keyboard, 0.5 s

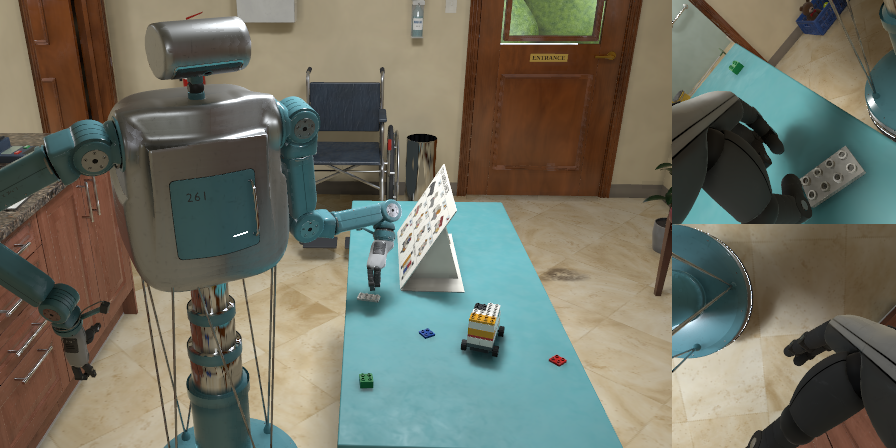R -604 941 1376, 3 55 83, -9 83 -55, 96, tips 15 -12 123, 21 106 124, 4 106 125. L 108 942 1689, 0 100 0, 21 0 98, 14, tips 17 -26 107, 17 -68 107, 6 -44 74. Base. Camera 1707, 0 40 92, 100 0 0

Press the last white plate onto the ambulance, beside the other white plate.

L> a10 f19 w9 e2
